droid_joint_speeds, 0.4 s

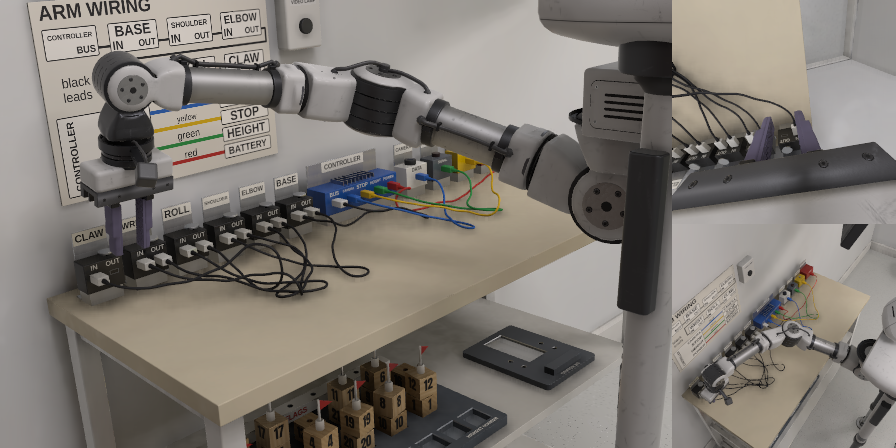R joints -13 108 -88 65 94 -97 78, 702 459 119, 20 1 -98, -1 100 1, 30. Torso joints 437. Base. Camera -255 920 460, 72 -63 -31, -67 -74 -6

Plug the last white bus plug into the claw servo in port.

[0.19, 0.12, 0.16, 0.78, 0.17, -0.08, 0.62, 0.73, -0.001, 0.000, 0.000, 0.000]
